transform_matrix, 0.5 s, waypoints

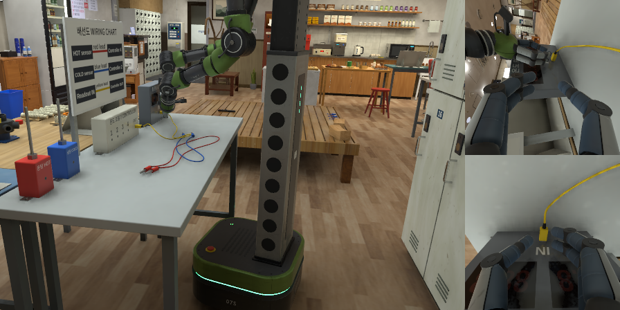R 521 -97 83, 13 4 -99, -32 95 0, 27, tips 0 -23 145, 12 22 146, -12 21 146. L 439 47 121, 61 -76 -21, -13 16 -98, 36, tips 0 34 145, 12 -19 147, -12 -19 147. Base. Camera -477 1532 437, 34 -89 -31, -93 -37 3
right matrix: -0.938 -0.319 0.135 0.521 -0.316 0.948 0.043 -0.097 -0.142 -0.002 -0.990 0.083; gripper: 0.027; thumb: 0.000 -0.023 0.145; index: 0.012 0.022 0.146; middle: -0.012 0.021 0.146
left matrix: -0.778 -0.132 0.614 0.439 -0.628 0.159 -0.762 0.047 0.003 -0.978 -0.207 0.121; gripper: 0.036; thumb: 0.000 0.034 0.145; index: 0.012 -0.019 0.147; middle: -0.012 -0.019 0.147
base: 0.000 0.000 0.000

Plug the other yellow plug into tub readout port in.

right matrix: -0.944 -0.304 0.130 0.525 -0.301 0.953 0.043 -0.096 -0.137 0.002 -0.991 0.052
left matrix: -0.779 -0.130 0.613 0.440 -0.627 0.161 -0.762 0.047 0.000 -0.978 -0.207 0.121; thumb: 0.000 0.034 0.146; index: 0.012 -0.018 0.147; middle: -0.012 -0.020 0.146
base: 0.000 0.000 0.001
